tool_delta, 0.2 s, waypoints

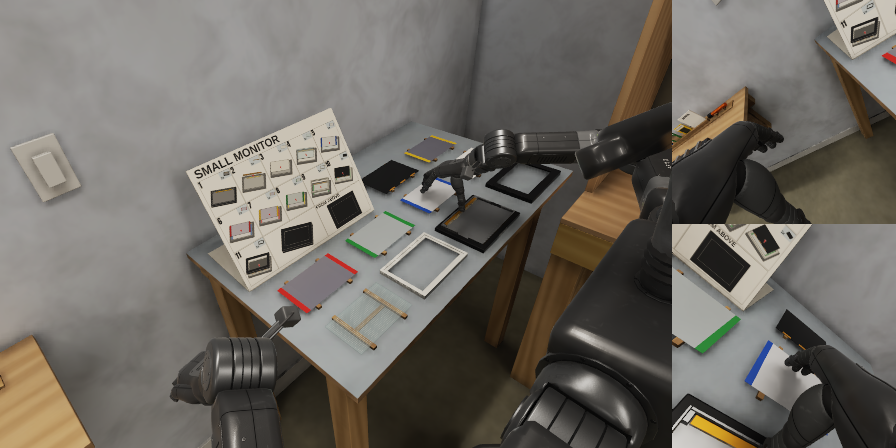R 246 671 943, -7 99 7, -72 -10 69, 96, tips 14 -14 122, 21 107 124, 4 107 125, -12 108 121, -28 106 101. L -212 603 341, 0 100 1, 82 0 -58, 96, tips 15 12 123, 21 -106 124, 4 -106 125, -13 -107 122, -28 -104 102. Base. Camera 706, -4 62 79, 100 7 0

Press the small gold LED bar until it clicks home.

R500499506500500500500t501500500i500500500m500500500r500500500l500500500 L500500500500500500500t500500500i500500500m500500500r500500500 B500500500
